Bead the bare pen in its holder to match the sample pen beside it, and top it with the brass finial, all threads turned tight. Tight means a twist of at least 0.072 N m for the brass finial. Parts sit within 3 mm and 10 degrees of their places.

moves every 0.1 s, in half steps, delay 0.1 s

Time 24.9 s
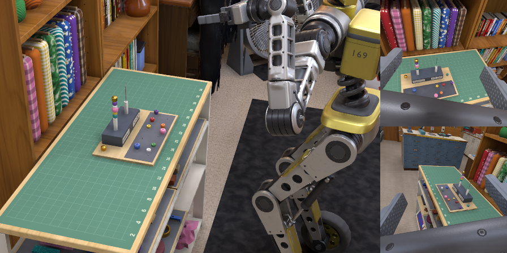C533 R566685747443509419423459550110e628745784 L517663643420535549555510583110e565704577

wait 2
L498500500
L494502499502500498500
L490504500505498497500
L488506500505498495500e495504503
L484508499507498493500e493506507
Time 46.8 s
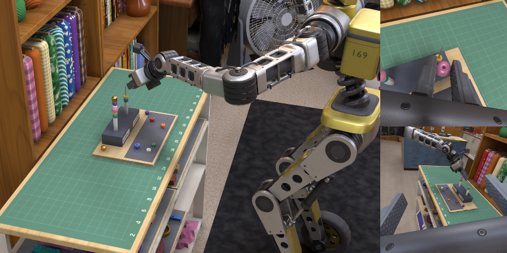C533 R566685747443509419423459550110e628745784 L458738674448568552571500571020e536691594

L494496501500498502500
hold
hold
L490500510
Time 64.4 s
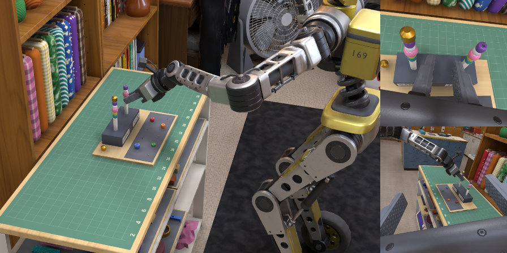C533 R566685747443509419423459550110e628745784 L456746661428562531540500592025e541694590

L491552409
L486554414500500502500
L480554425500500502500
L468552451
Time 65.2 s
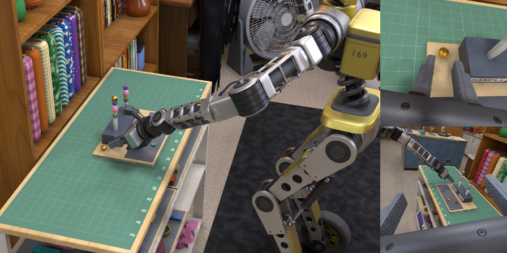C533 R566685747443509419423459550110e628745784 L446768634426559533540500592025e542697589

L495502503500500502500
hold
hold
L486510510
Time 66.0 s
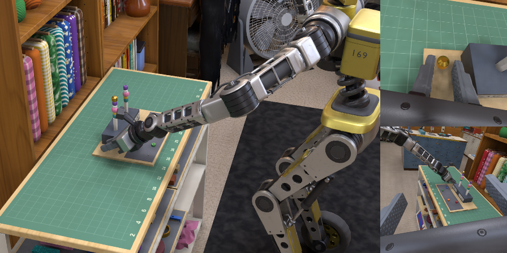C533 R566685747443509419423459550110e628745784 L440773637426559532540500592025e536702596

L493506503
hold
hold
L500500500500500500485
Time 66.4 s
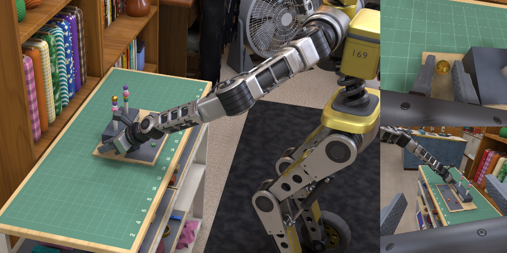C533 R566685747443509419423459550110e628745784 L438775638426559532540500592025e535702598

L500500500
hold
hold
hold
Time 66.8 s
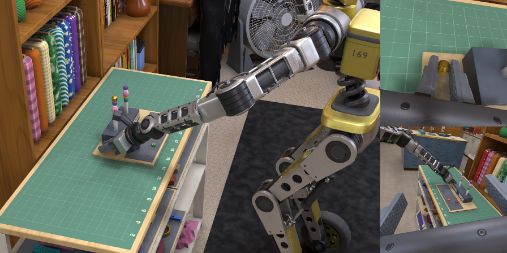C533 R566685747443509419423459550110e628745784 L438775638426559532540500592017e535702598

L500500500500500500493
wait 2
L514468499
L529434499
L544422512500504500500
L557426533500506500500
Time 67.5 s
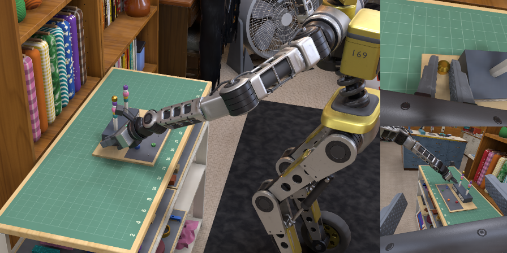C533 R566685747443509419423459550110e628745784 L441768638426559532540500592017e538699594

L564436547500508500500
L567444557500508500500
L556446568502508498500
L543446575502508498500
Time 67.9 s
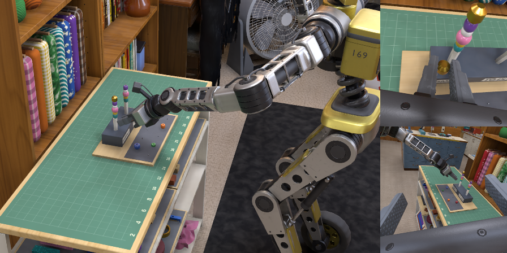C533 R566685747443509419423459549110e628745784 L454753647427559536545501590017e545692585

L517450581500508500500e479496514
L495454580500508500500
L486460573500508500500
L489470561500508500500
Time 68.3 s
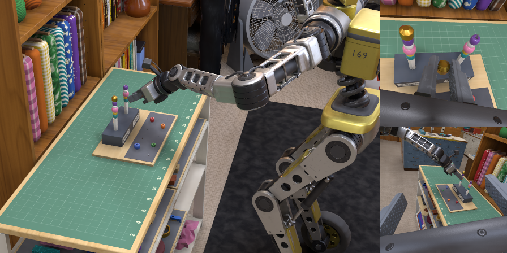C533 R566685747443509419423459550110e628745784 L459742664430559540550500587017e542691588

L489476547500506500500
L492482533500506500500
L495488517
L499496506
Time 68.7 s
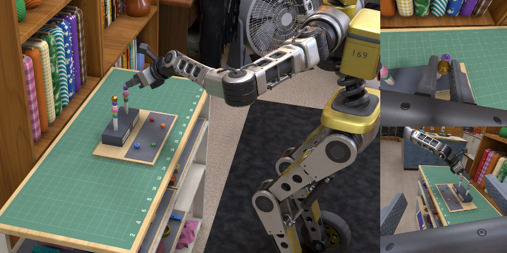C533 R566685747443509419423459550110e628745784 L457736675432559544554500584017e536692594

hold
hold
hold
L491500506
L479500512
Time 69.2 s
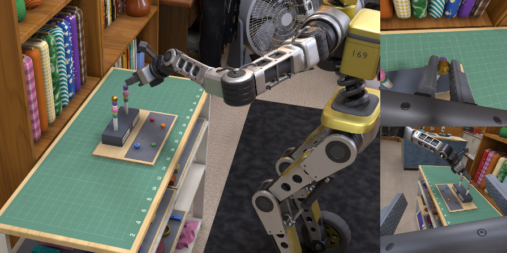C533 R566685747443509419423459550110e628745784 L457736676432559544555500584017e536692594

L477500514
L483500513
L491502506
L496506501
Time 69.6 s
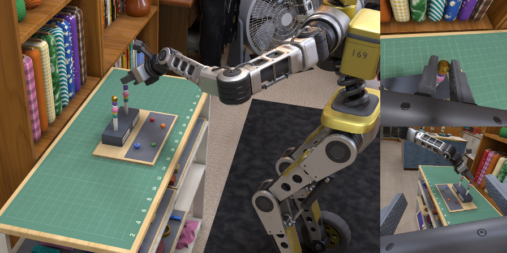C533 R566685747443509419423459550110e628745784 L453736679433559544555500584017e533693598

L500508500
L502510500
L500510500
L500508500
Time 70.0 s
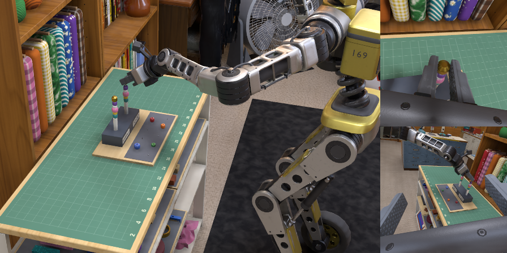C533 R566685747443509419423459550110e628745784 L452738679432559544555500584017e533694598

hold
L500502500
hold
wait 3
L500502500500502500515
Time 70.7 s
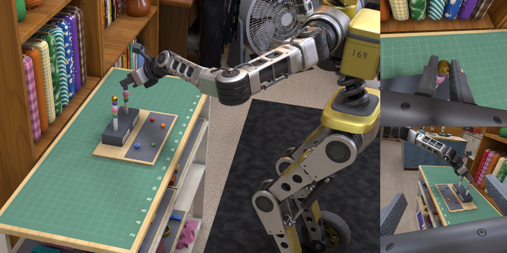C533 R566685747443509419423459550110e628745784 L452739679432559544555500584017e533694598

hold
L500500500500500500500
hold
L500500500497496493500
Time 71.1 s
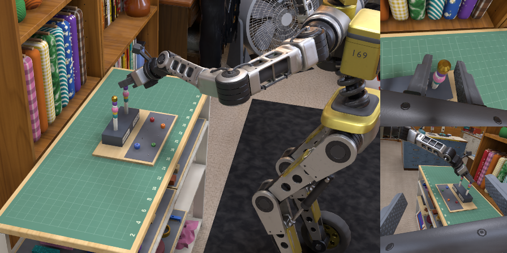C533 R566685747443509419423459550110e628745784 L452739679433559545555500583032e533694598

L498500500492492480500
L498500500488488469500
L500500500486488467500
L502500500486488469500
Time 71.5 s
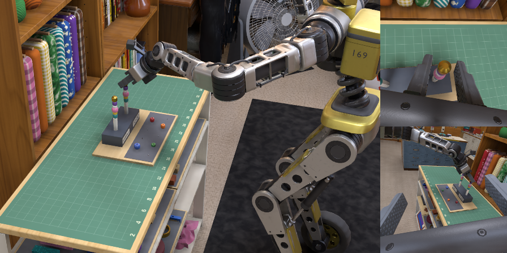C533 R566685747443509419423459550110e628745784 L452739679441572536549497587032e530693602

L502500500486488469500
L500502498486488467500
L500502498486486467500
L502502500488486469500e474482554
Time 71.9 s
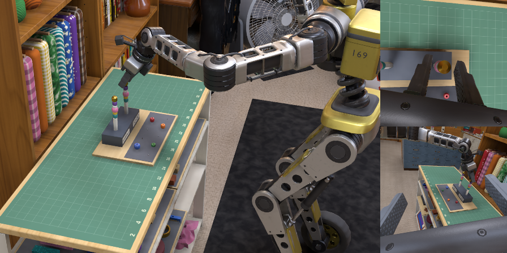C533 R566685747443509419423459550110e628745784 L452739679458588522540496592032e524691611

L502502500488488469500
L502502498486488469500
L502502498486488467500
L502502498486488467500
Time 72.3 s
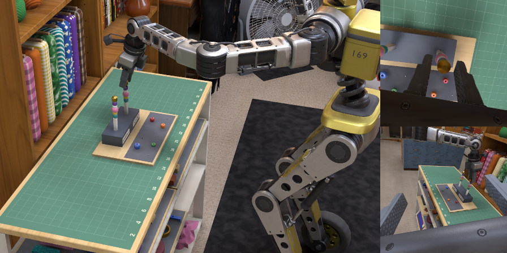C533 R566685747443509419423459550110e628745784 L453740679480598510530497595032e519688624

L502504500486488469500
L502504500490468476494
L500500500496436489500
L498498498498414498500
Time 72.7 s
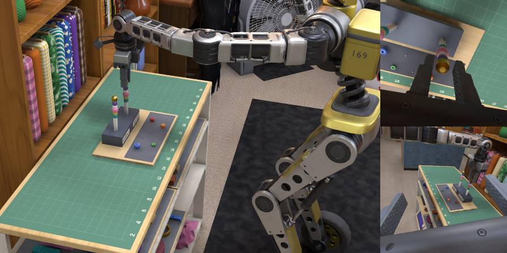C533 R566685747443509419423459550110e628745784 L453740679500600501509499600026e516686642

L498500498500408500500
L500502500500408500500
L500502500500406500500
L500500500500406500500
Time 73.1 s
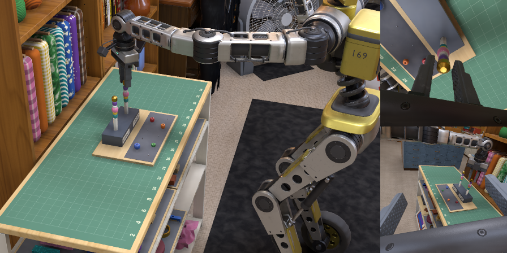C533 R566685747443509419423459550110e628745784 L453740679500600500442500582026e516686643

L500500500500406500500
L500500500500406500500
L500500500500408500500
L500500500500408500500
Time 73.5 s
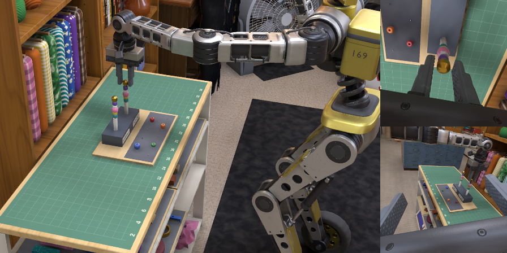C533 R566685747443509419423459550110e627745784 L453740679500600500403500523026e516687643

L500500500500406500500
L500500498500406500500
L500500498500408500500
L500500500500428498500
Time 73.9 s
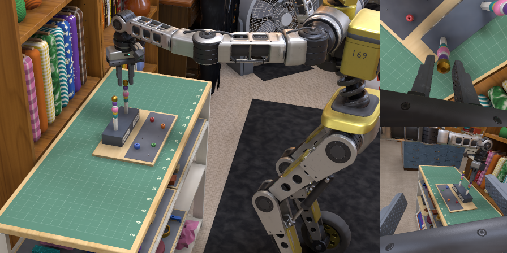C533 R566685747443509419423459550110e627745784 L453740679500600500411500454026e516687643

L500500500500466498500
L500500500500492500500
hold
hold
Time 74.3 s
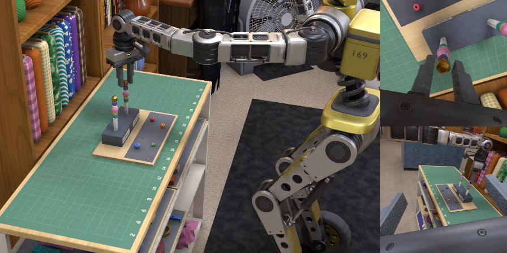C533 R566685747443509419423459550110e627745784 L453740679500600500425500434026e516687643

L500500502500546500484
L500500502500592500500
L500500500500606500500
L500500500500608500500
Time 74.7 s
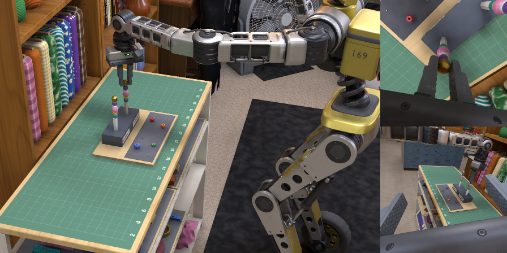C533 R566685747443509419423459550110e627745784 L453740679500600500404500473016e516687643

L500500500500608500493
L500500500500606500500
L500500500500606500500
L500500500500608502500
